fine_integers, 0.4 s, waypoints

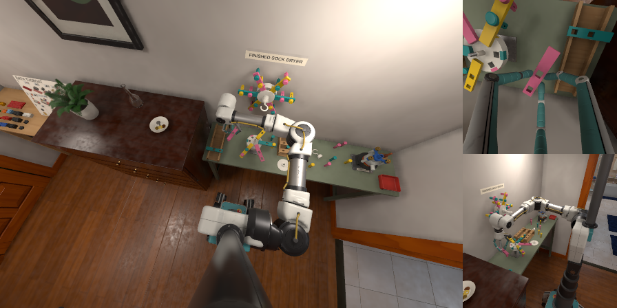R 564 105 949, 4 -10 -99, 37 93 -8, 21, tips 0 -23 199, 10 10 197, -10 10 197. Base. Camera 64 10 1853, 35 8 -93, 21 -98 0
56354,10472,94932,5749,30243,-1423,2134,0,-2260,19929,1023,1012,19733,-1022,988,19685,0,0,0

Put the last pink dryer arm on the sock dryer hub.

60301,2569,95848,-4524,29534,-1743,631,0,-1359,19631,824,419,19538,-878,502,19576,3,1,2
